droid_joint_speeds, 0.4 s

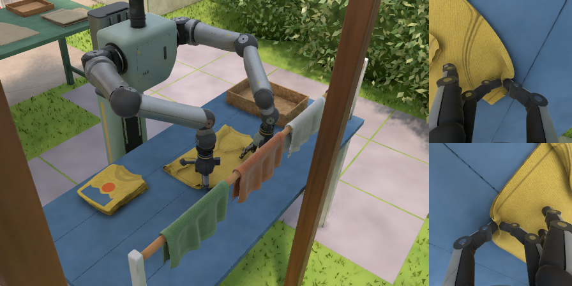R joints 99 29 -117 93 -65 10 19, 540 -159 799, -5 5 -100, -71 70 6, 0, tips 0 -13 143, 23 79 145, 0 5 143, -23 79 145. L joints 97 7 -124 60 -66 25 -23, 633 110 798, -6 0 -100, 97 22 -6, 0, tips 0 13 143, 23 -84 143, 0 -5 143, -23 -81 144. Torso joints 666. Base. Camera 1270 -1086 1908, -47 64 -61, 79 61 3

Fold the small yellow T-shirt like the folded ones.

[0.01, 0.00, 0.00, 0.01, 0.00, 0.00, -0.02, 1.00, 0.000, 0.000, 0.000, 0.000, 0.000, 0.000, 0.000, 0.000, 0.000, 0.000, 0.000, 0.000, 0.01, 0.02, 0.01, 0.05, 0.00, -0.02, 0.00, 1.00, 0.000, -0.004, -0.001, 0.000, 0.000, 0.000, 0.000, 0.004, -0.001, 0.000, 0.000, 0.000, 0.000, 0.000, 0.000, 0.000]
